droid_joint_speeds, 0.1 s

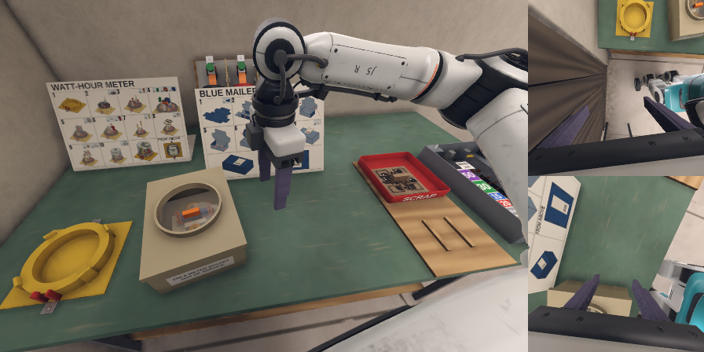R joints 98 38 -83 109 -79 99 -18, 410 -143 177, 0 0 -100, -100 0 0, 76. L joints 150 -8 74 98 27 98 76, 139 506 413, 0 0 -100, 0 -100 0, 128. Torso joints 380. Base. Head -20 44. Camera 147 -28 493, 68 -25 -69, -34 -94 0

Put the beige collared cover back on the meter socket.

done
